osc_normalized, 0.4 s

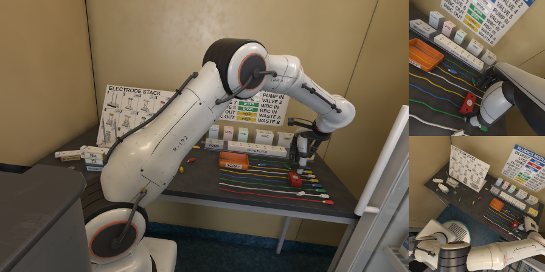R 560 -516 89, 0 0 -100, 99 -10 0, 91, tips 21 11 177, 30 123 178, 5 123 178, -18 123 173, -39 126 155. Base. Camera -233 -171 500, 92 4 -39, 8 -99 9

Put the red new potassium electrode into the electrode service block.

[0.001, -0.012, -0.039, 0.000, 0.000, 0.000, -0.33, 0.000, 0.000, 0.000, 0.000, 0.000, 0.000, 0.000, 0.000, 0.000, 0.000, 0.000, 0.000, 0.000, 0.000, 0.000, 0.000, 0.000, 0.000]
